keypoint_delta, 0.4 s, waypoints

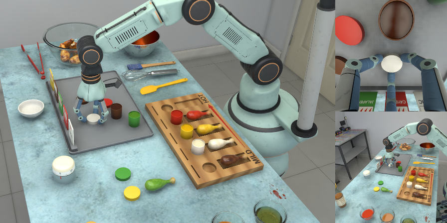R -194 852 1063, 0 100 0, -11 0 -99, 43, tips 0 -28 147, 26 15 147, -26 15 147. Base. Camera 871, 4 61 79, 100 -7 0

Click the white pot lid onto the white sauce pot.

R500501500498501481502501519t500536479i458476468m542476469 B500500500
